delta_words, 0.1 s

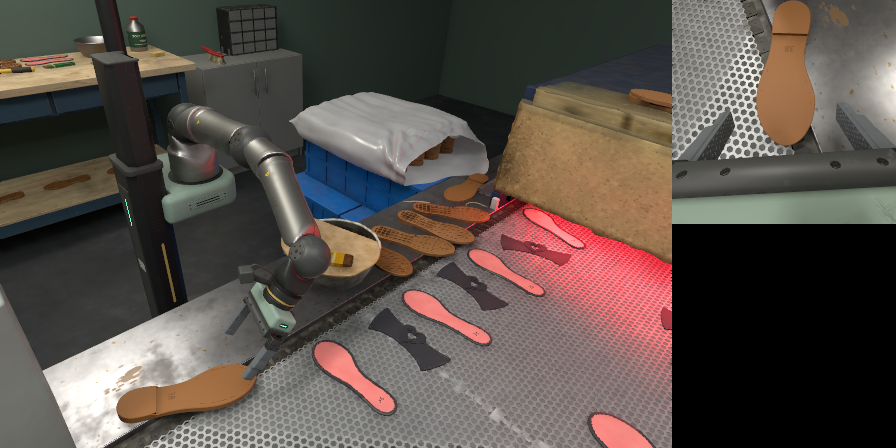R -161 649 583, -57 77 -30, -45 1 89, 110. Base. Camera 733, 1 53 85, 100 -3 0

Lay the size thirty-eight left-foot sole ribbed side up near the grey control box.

R left 7 down 14 near 4 tipaway 1 cw 1 B500500500
